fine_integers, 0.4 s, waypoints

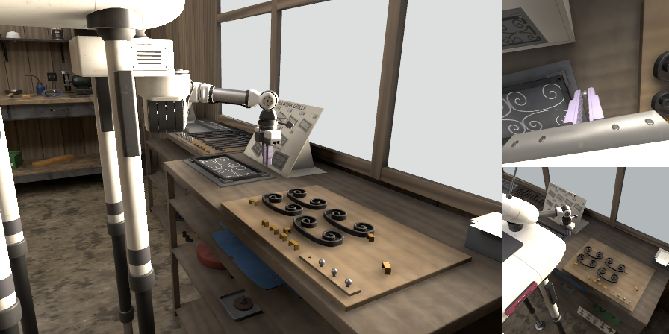R 655 154 81, 0 -1 -100, 1 -100 1, 12. Base. Camera -26 -930 434, 47 84 -28, 87 -49 1
65542,15447,8134,31314,157,0,1167,0,0,0

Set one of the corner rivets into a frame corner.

67778,20740,5855,31434,152,36,0,-4,4,2
